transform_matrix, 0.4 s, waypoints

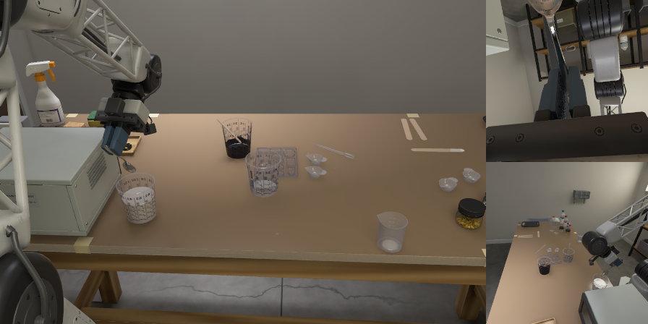R 259 318 227, -66 -46 -59, 58 -82 0, 8. Camera -41 -513 681, 53 67 -52, 77 -64 -5
matrix: 0.483 0.575 -0.660 0.259 0.339 -0.818 -0.464 0.318 -0.807 0.000 -0.590 0.227; gripper: 0.008

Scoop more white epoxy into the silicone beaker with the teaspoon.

matrix: 0.481 0.576 -0.661 0.259 0.336 -0.817 -0.468 0.318 -0.810 0.003 -0.587 0.226; gripper: 0.000
